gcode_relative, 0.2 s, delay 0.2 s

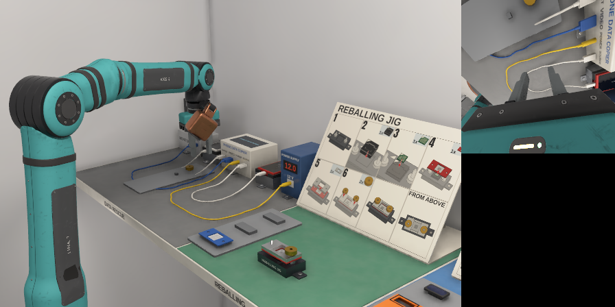R 660 4 109, 0 -1 -100, 85 -52 0, 39. Camera -670 -911 632, 81 50 -31, 51 -86 -4

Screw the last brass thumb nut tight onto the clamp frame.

G91 G1 X24.5 Y31.9 Z-21.8 A0.0 B0.0 C3.5 S39.2
